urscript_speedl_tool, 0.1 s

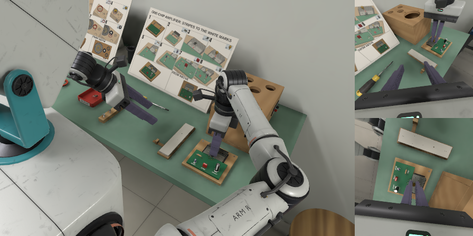R 178 630 597, 0 100 0, 39 0 92, 11. L -36 560 678, 69 70 18, 26 0 -97, 70. Base. Camera 1469, 6 65 76, 100 -9 0

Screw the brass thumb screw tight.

speedl(in_tool([0.004, -0.001, 0.005, 0.01, 0.00, 2.08]), a=5) # right
rq_move(255) # right
speedl(in_tool([0.000, 0.000, 0.000, 0.00, 0.00, 0.00]), a=5) # left
rq_move(116) # left
set_base([0.000, 0.000, 0.00])
